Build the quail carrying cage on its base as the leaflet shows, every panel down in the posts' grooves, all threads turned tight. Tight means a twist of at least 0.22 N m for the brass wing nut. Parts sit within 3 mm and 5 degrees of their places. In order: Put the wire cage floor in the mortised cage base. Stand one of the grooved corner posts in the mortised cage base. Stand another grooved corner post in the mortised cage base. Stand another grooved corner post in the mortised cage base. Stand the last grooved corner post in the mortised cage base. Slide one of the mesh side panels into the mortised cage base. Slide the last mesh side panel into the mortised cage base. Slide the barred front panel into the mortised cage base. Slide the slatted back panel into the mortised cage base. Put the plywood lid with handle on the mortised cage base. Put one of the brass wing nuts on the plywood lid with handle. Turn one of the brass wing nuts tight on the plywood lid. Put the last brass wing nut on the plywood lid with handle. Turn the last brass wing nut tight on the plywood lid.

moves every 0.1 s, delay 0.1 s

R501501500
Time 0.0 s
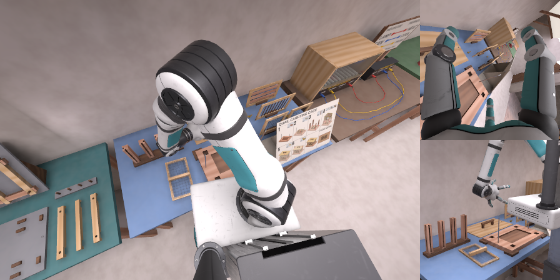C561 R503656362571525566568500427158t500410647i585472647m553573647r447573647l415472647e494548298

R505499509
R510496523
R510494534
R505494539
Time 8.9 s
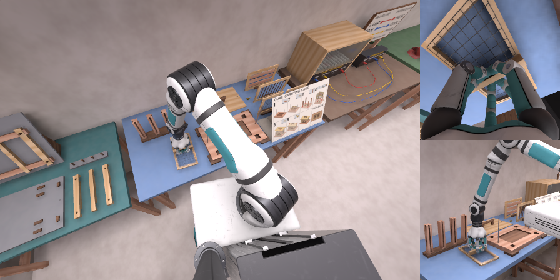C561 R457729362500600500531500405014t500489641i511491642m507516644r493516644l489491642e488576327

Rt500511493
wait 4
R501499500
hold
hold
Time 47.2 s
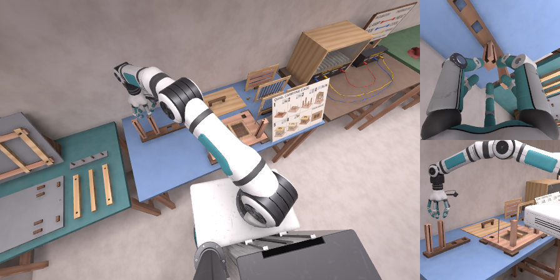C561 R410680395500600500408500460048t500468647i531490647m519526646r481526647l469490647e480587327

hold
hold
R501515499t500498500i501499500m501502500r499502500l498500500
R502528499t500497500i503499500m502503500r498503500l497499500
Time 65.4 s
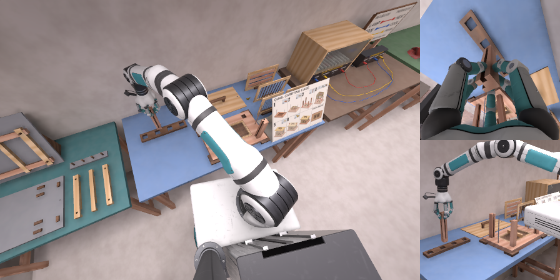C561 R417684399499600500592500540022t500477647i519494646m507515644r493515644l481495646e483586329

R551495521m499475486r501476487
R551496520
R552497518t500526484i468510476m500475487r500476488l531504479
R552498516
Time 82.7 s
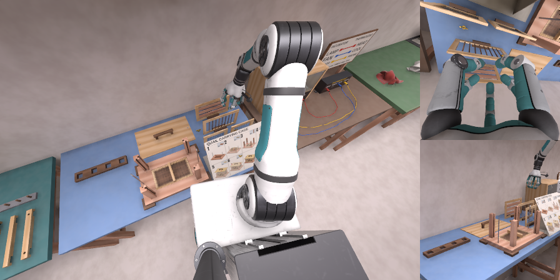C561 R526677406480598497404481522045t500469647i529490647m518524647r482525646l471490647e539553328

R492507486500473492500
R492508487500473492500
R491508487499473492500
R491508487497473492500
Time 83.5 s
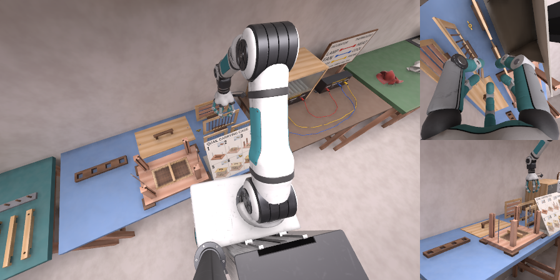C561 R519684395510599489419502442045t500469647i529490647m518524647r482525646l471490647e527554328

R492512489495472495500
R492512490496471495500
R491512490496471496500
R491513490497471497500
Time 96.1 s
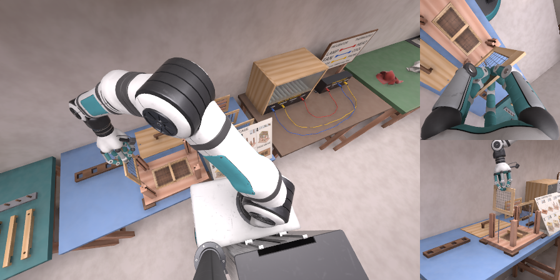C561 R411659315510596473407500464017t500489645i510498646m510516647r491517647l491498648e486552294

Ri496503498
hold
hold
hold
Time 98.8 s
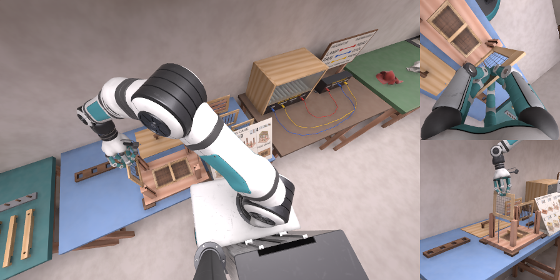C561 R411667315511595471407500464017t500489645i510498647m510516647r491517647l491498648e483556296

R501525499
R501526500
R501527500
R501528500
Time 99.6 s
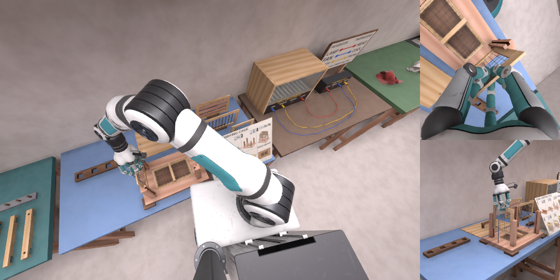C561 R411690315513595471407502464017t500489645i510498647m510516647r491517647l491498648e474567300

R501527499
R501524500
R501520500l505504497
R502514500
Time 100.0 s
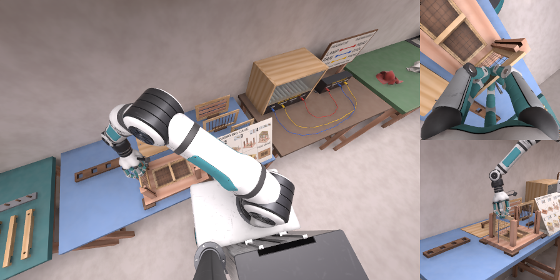C561 R411702315513595471407502464017t500489645i510498647m510516647r491517647l491498648e470574302

R502509499
R501505499
hold
Rt500502499
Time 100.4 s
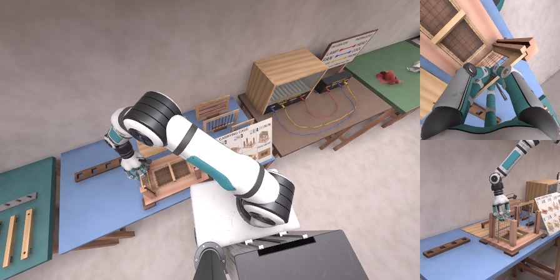C561 R411707315512595471407501464016t500489645i510498647m509516647r491517647l491498648e469576302

hold
Rl504505497
hold
hold
Rt500501499
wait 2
Rt500500499i498503498m499495498r500495498l502504498
R502502500t500493501i505501500m501498499r498498499l494502500
Rt500485501i514498501m504503500r495502500l483498501
R502501499t500483501i517497501m505504500r494504500l481497500
Rt500489500i516496500m506504500r494504500l482496499
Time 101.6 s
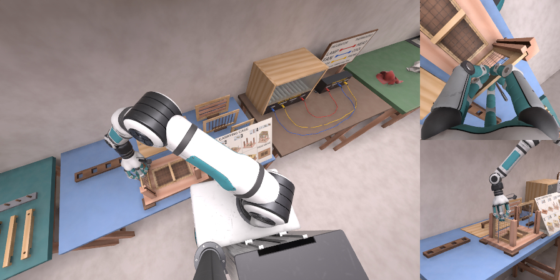C561 R411708315512595471407501464022t500483645i513496646m510517646r490517646l488497648e469577302

Rt500496500m504503500r496503500l490497499
Ri502498500m501501500r498501500l497498499
Rt500501501l501499500
Ri498500500l503499500
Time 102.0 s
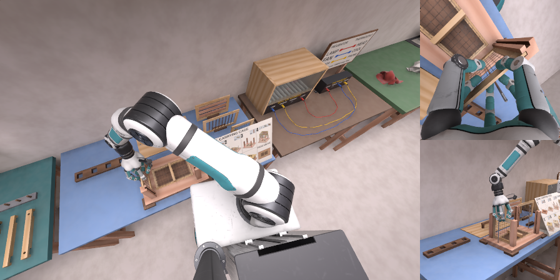C561 R411707315512595471407501464037t500472646i527493647m515520646r484521646l472494647e469576302

Ri498500500r501500500
Rt500501500
R501497500
R501488500t500501500
R502479500500502501500i499499500l501499500
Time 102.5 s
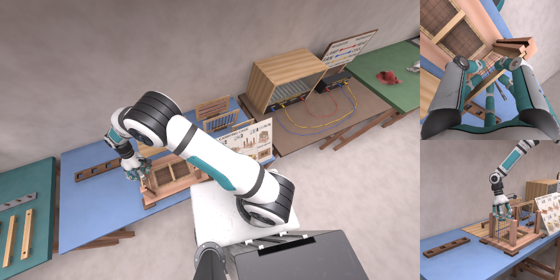C561 R411706315512595471407501464036t500473646i525493647m515520646r485521646l474493647e469576302

R503473501501506502500
R507469503502513502500
R512466508502521504500
R518465513502527506500
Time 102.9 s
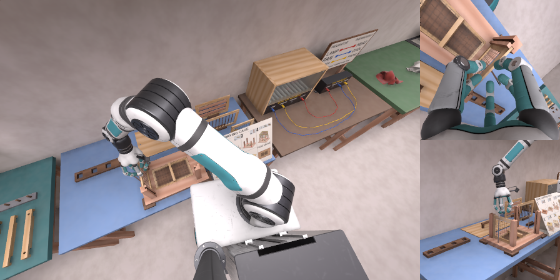C561 R412693316505596472402499479035t500474646i525492647m515520646r485521646l475492647e475566301

R524468516502529506500
R527472518502529506500
R528474520502529505500
R530476521502529505500
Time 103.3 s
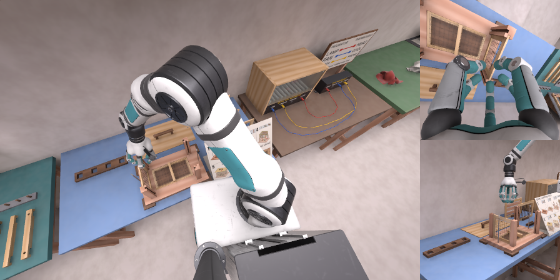C561 R422680324484596478403489523035t500474646i524492647m515520646r485521646l475492647e491550299

R532479521501529505500
R533480522501529505500
R533482522501529505500
R533483522501529505500
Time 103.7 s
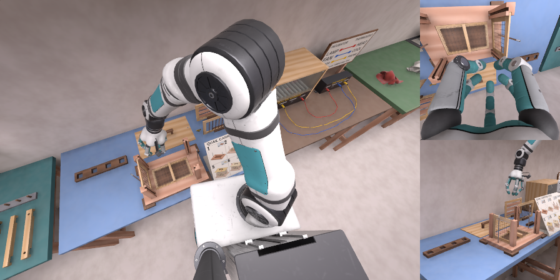C561 R433671333470595489421482558035t500474646i524492647m515520646r485521646l475492647e508540294

R533484523500529505500
R534485523500530505500
R535486523500530504500
R535487522499529504500
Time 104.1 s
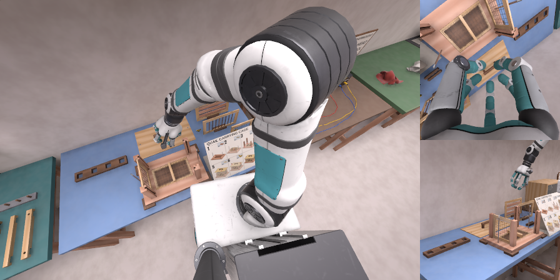C561 R450662345460592507462477590035t500474646i524492647m515520646r485521646l475492647e522534288

R535489522499530504500
R536490523499530504500
R536491523499529504500
R537493522498529504500
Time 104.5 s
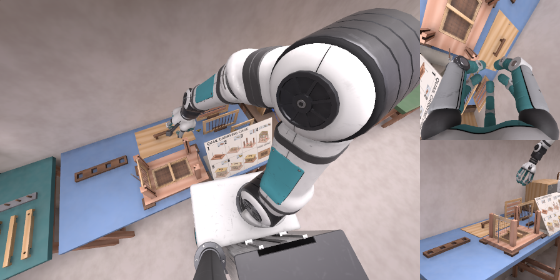C561 R463657354461589522502477597035t500474646i524492647m515520646r485521646l475492647e531531281

R538495522497530504500
R538498522497530503500
R538501522496529503500
R538504522495529503500
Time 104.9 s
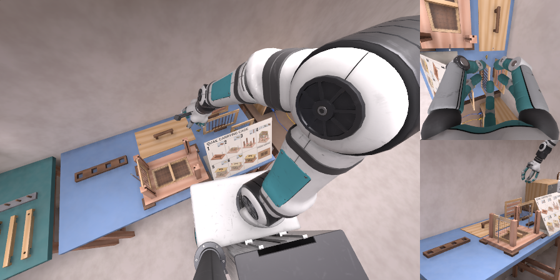C561 R480654364468588534546483587035t500474646i524492647m515520646r485521646l475492647e535531276

R538507521494529502500
R537510520494529502500
R536513520494529502500
R535516519493528502500
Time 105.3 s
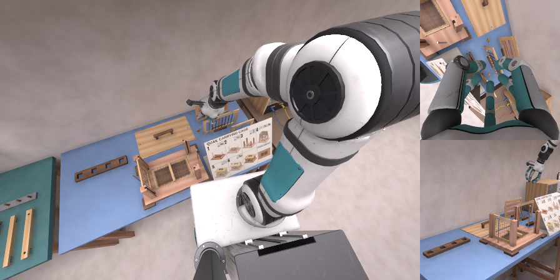C561 R497657374480590538580493559035t500474646i524492647m515520646r485521646l475492647e535531280

R534518519493528502500
R533520519492528502500
R531522518492527503500
R531523517492527503500
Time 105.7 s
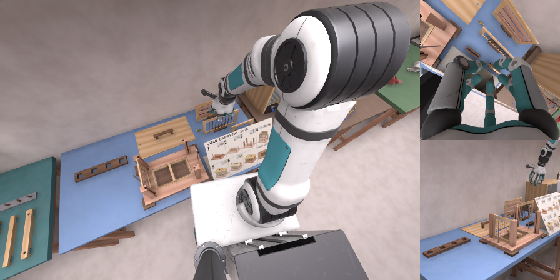C561 R514665383493594532599503514035t500474646i524492647m515520646r485521646l475492647e534533291

R530523516492528502500
R529524516492528502500
R528525516493527503500
R528526515493527503500
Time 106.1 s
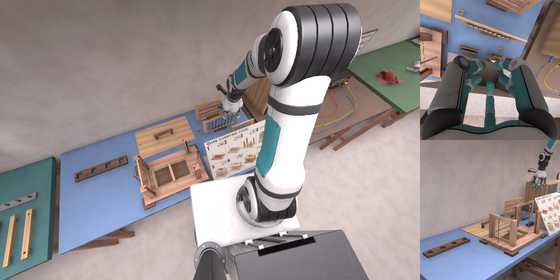C561 R526674389499597523597506477035t500474646i524492647m515520646r485521646l475492647e534539307

R528527514492527502500
R528527515492528502500
R528528515493528502500
R527528514494527502500
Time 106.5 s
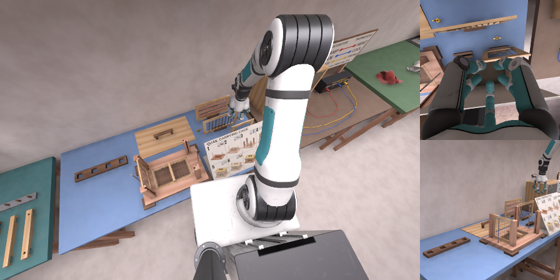C561 R540688396502600509574504433035t500474646i524492647m515520646r485521646l475492647e538548322

R525526513495526502500
R521522511496522502500
R515517508498516501500
R509510504499509500500
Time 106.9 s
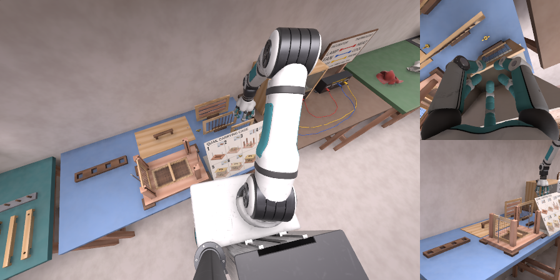C561 R549697401500600500548500412035t500474646i524492647m515520646r485521646l475492647e544559334

R504504501500504500500
R501502500
hold
R500500499500500500500
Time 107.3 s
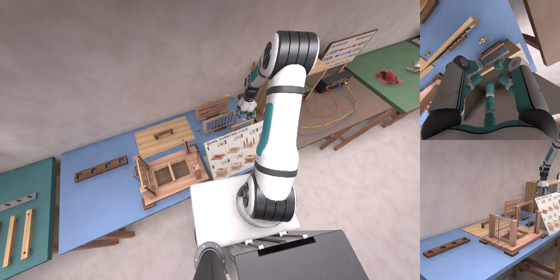C561 R551700403500600500540500408035t500474646i524492647m515520646r485521646l475492647e545561336

hold
hold
R500501499
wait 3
R499501499
hold
hold
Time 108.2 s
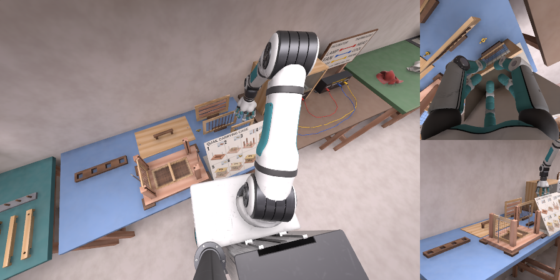C561 R551700403500600499540499408035t500474646i524492647m515520646r485521646l475492647e545561336

hold
R500512495499500499500t500497500i504499500m503504500r497503500l497499500
R500524492497500499500t500496500r497504500l496499500
R501528495i504499500
R501524499
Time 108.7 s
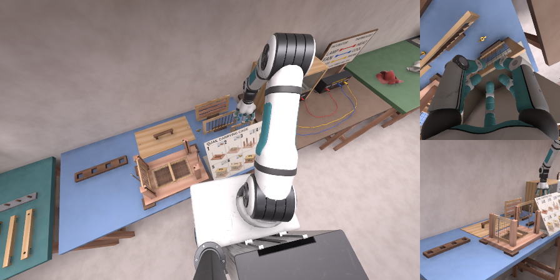C561 R551705401501600497540497408040t500472646i527491647m516523646r484523646l474492647e545564339

R500518499
R500513498
R501507499
hold
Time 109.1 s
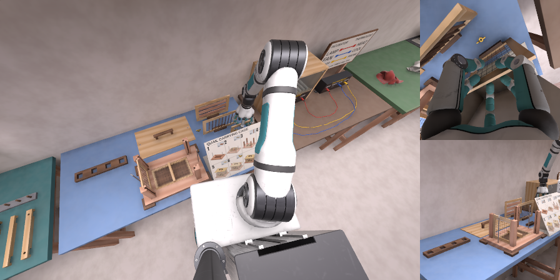C561 R551713401501600496540496408044t500470646i529491647m518524646r482525646l472491647e545570342

hold
hold
R500501499t500503500i496501500m498498500r502498500l504501500
Rt500504500i495502500m497496500r502497500l505501500
Rt500504500i495502500r502497500l505501500
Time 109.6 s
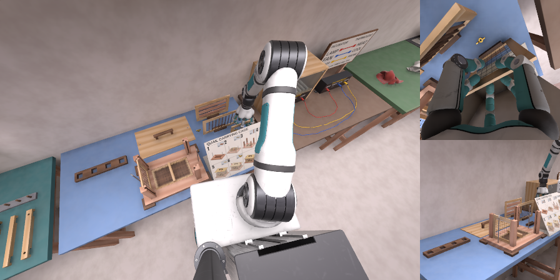C561 R551714401501600497540497408044t500471646i528491647m518524646r482524646l472491647e545570343

Rt500504500i495502500m497496500r502496500l505502500
Rt500504500i495502500m497496500r502496500l505502500
Rt500504500i495502500m497496500r503496500l505502500
Rt500504500i494502499m497496500r503496500l506502499
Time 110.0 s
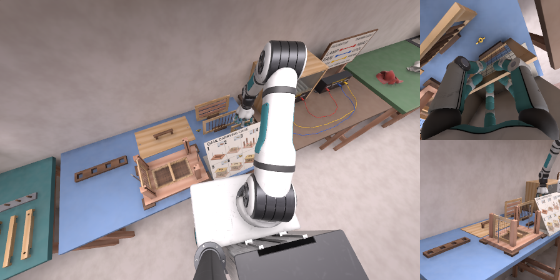C561 R551714401501600497540497408035t500475646i523493647m515520647r485521646l477493647e545570343

Rt500504500i494502499m497496500r503496500l506502499
Rt500504500i495501500m497496500r503496500l505502500
Rt500504500i496501500m497496500r503496500l505501500
Rt500504500i495501500m500500499r503496500l505502500
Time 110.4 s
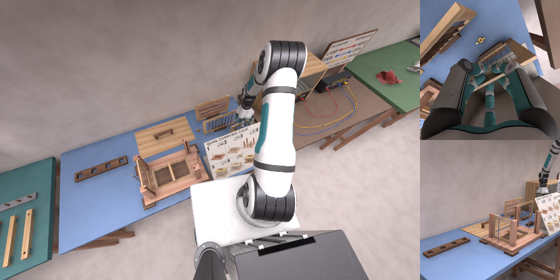C561 R551714401501600497540497408023t500481646i516495646m511516647r488516647l484495647e545570343

Rt500504501i495502500r500500499l506502500
Rt500504500i495503499r500501499l506503499
Rt500505500i494503499l506503499
Rt500506500i494503499l507503501
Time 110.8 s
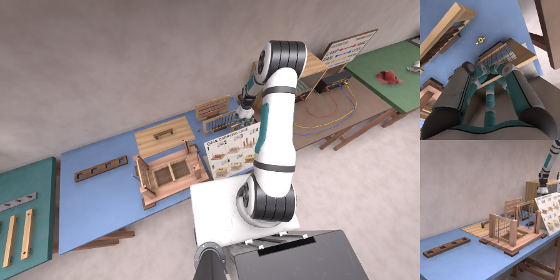C561 R551714401501600497540497408020t500485647i513495647m511516646r489515647l488495648e545570343

Ri494502500r499499500l507503501
Rt500506499i493503501m501499500l507503500
Rt500508499i493502501m501499500
Rt500506497i493502495m498495498r502495498l509503495
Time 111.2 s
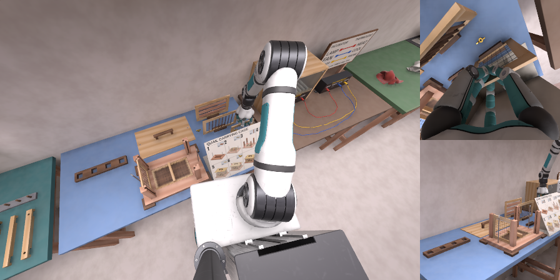C561 R551714401501600497540497408020t500488648i509497649m511517647r489517647l491497651e545570343

Rt500506496i493502493l510502494
Rr502494497
Rl509502495
hold
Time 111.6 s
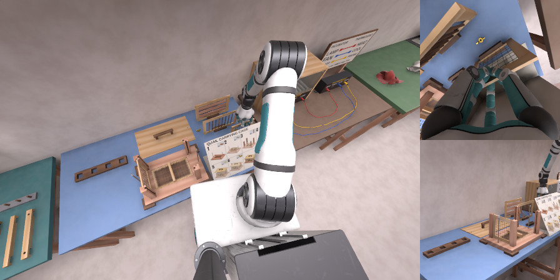C561 R551714401501600497540497408018t500490648i508498648m511518647r490517647l492498650e545570343

Rt500505497l508502496
Rt500504497l508503496
R500495499
R500487499i494502496l507503496
R498480499
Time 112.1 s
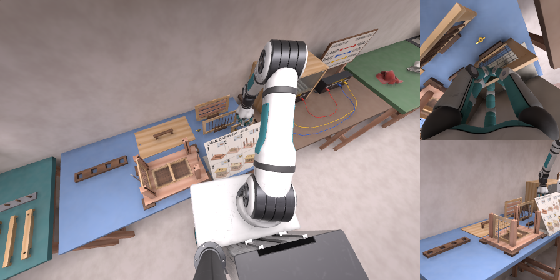C561 R551713401501600497540497408018t500489647i508498647m511517647r490517646l493498650e545569342

R493477497i495502497
R484473495
R472468492
R463466490
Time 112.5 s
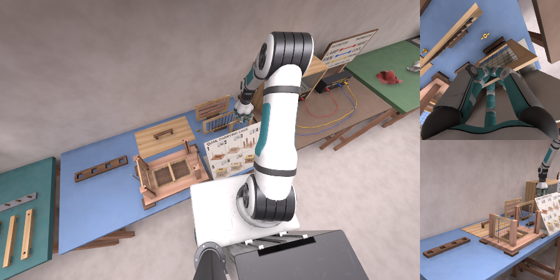C561 R547703400501600497540497408018t500489647i508498647m511517647r490517646l493498649e543562337

R460467489t500504497l507504496
R459468488500498500500
R458469488500494500500l506504496
R458470487499486500500t500504498i495503497
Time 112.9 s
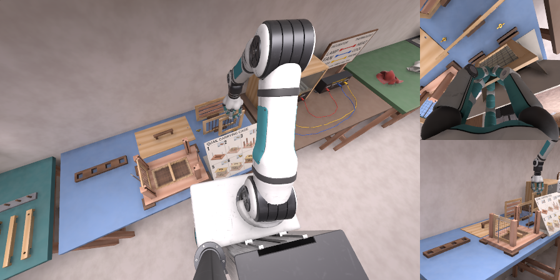C561 R527686395502600498542497409018t500489646i508498647m511517647r490517646l493498649e534552327

R459470486500478501500
R459470485500473501500
R459470485500472501500
R458472484500472501500t500503498
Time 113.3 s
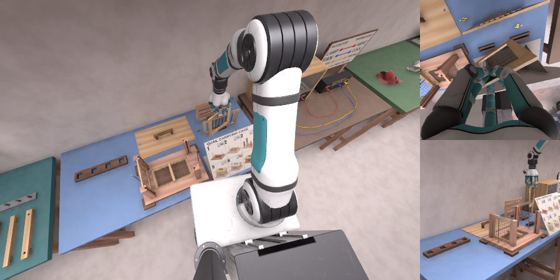C561 R509672389502600499571497429018t500489647i508498647m511517647r490517646l492498649e528545316

R459473481500472501500
R460474478499472501500
R461475475499472501500
R463479470500472501500
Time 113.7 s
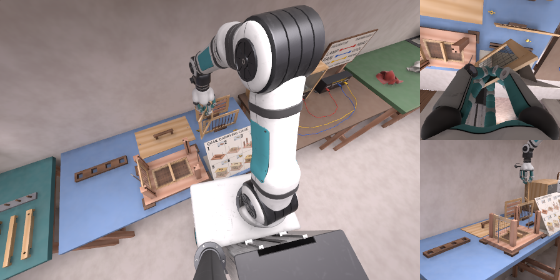C561 R490660380502600500594498466019t500489646i508498647m511517647r490517646l493498649e523540306

R466484464500472501500l506505497
R471491458500472501500
R477499453499472501500t500503498i496503497
R484505452499474501500
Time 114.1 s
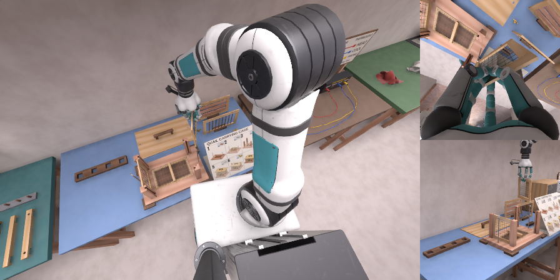C561 R477654366502600501600498504019t500489646i508498647m511517647r490517646l492498649e522536294

R490509454499476501500
R495510462499483501500
R498508474499493501500l505505496
R500506486
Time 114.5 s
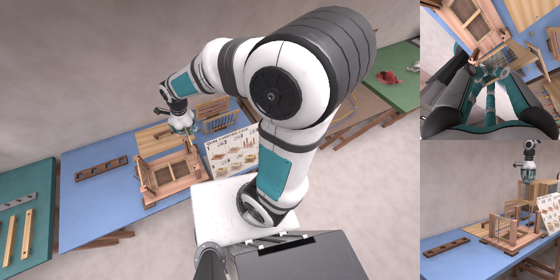C561 R471657347501600500592499538019t500488646i508498647m511517647r490517646l493499650e524533286

R501503494500500500500
hold
hold
R501501500
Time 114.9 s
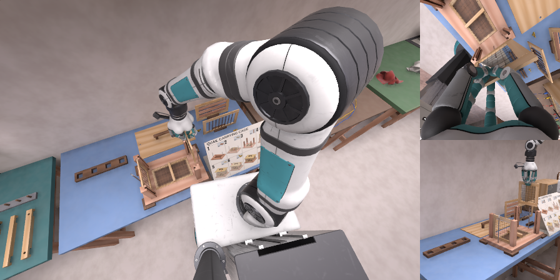C561 R471658343500600500592499540019t500489646i508498647m511517647r490517646l493499649e525533284

hold
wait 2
Rl505505497
hold
R501500501
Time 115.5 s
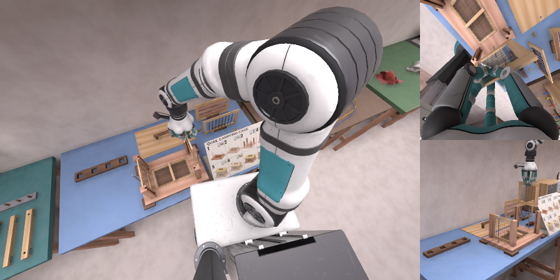C561 R471658343500600500592499539019t500489646i508498647m511517647r490517646l492499649e525533284

hold
R502501500
hold
hold
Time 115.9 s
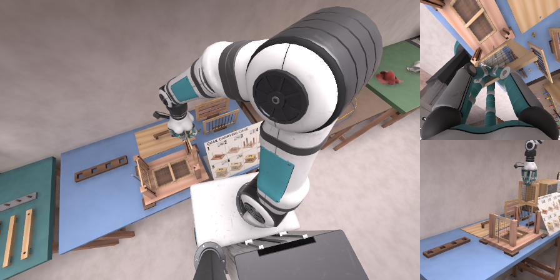C561 R471658343500600500592500539019t500489646i508498647m511517647r490517646l492499649e525533284

hold
hold
hold
hold
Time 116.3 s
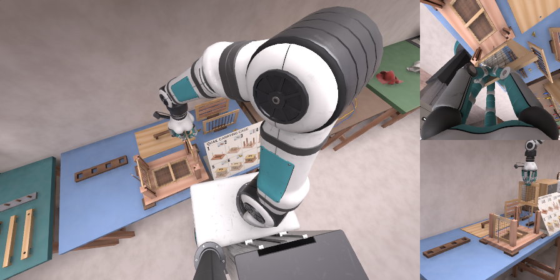C561 R471658343500600500592500539019t500489646i508498647m511517647r490517646l492499649e525533284

hold
R500502499
R499509498
R499516496
R500516497
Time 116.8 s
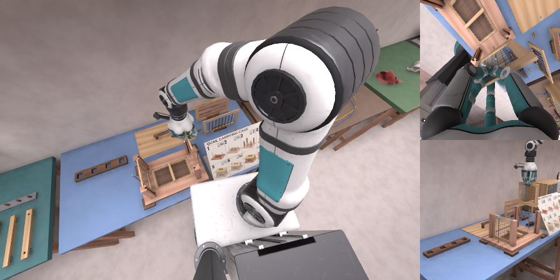C561 R471659343500600500592500539019t500489646i508498647m511517647r490517646l492499649e524533285

R501513499
R501510499
R501508499
R501505500
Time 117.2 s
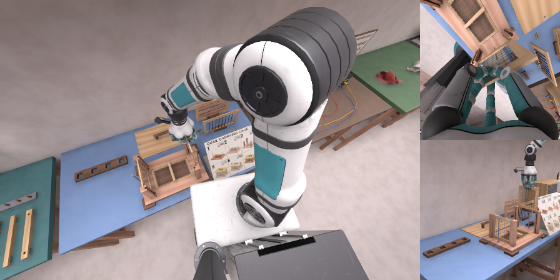C561 R470666342500600500592499539019t500489646i508498647m511517647r490517646l492499649e521534288

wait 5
Rt500502498
hold
hold
R503510500500500501500
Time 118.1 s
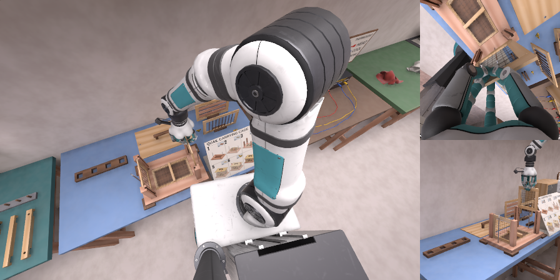C561 R470667342500600500592499539019t500488646i508498647m511517647r490517646l492499649e521534288

R505519501499500502500
R504523501499500502500
R502524501
R502527500500500501500
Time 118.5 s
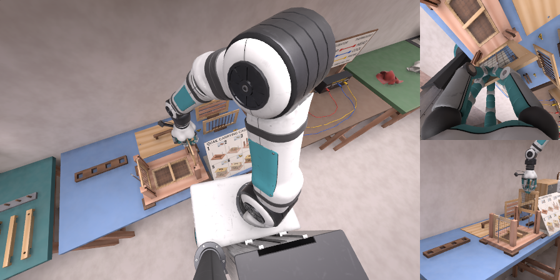C561 R471674342498600499592502539019t500488645i508498647m511517647r490517646l493499649e518536292

R501528500
R501528500
R501528499
R501528499t500503499
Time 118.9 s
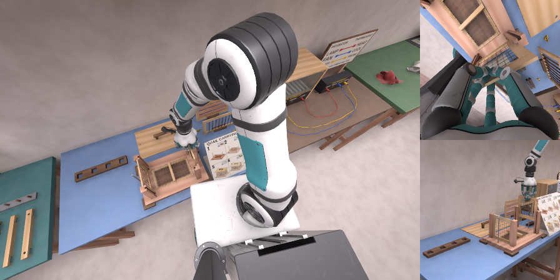C561 R471686342498600499592502539019t500488645i508498647m511517647r490517646l493499649e512540299

R501528500
R501528500
R501527500
R501523499t500503498
